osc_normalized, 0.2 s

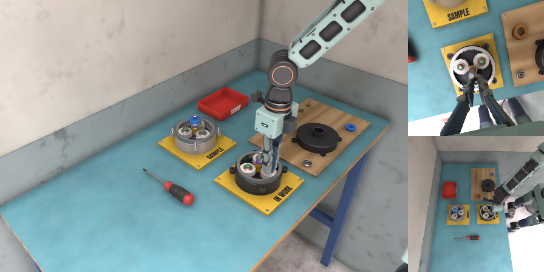R 462 86 945, 0 0 -100, 0 -100 0, 13. Base. Camera 83 720 1583, 56 -57 -60, -72 -70 -1

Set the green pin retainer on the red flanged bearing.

[0.000, 0.000, 0.000, 0.000, 0.000, 0.000, 0.60, 0.000, 0.000, 0.000]
